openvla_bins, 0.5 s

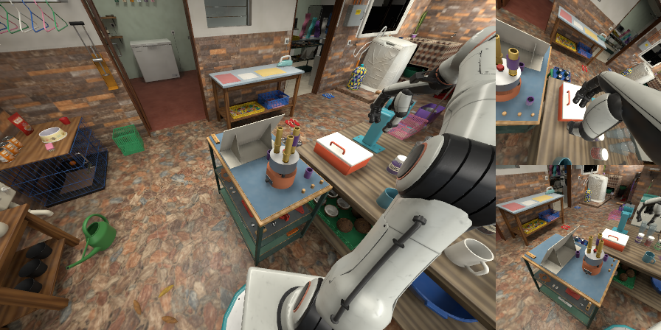R 527 -167 654, 3 72 70, -4 -70 72, 49, tips 21 31 177, 34 101 178, 9 102 178, -14 57 93, -30 55 85. Base. Camera 790, 0 -71 -70

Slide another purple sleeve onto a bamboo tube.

128 128 128 128 128 128 92 128 128 128 128 128 128 128 128 128 128 128 128 128 128 128 165 39 188
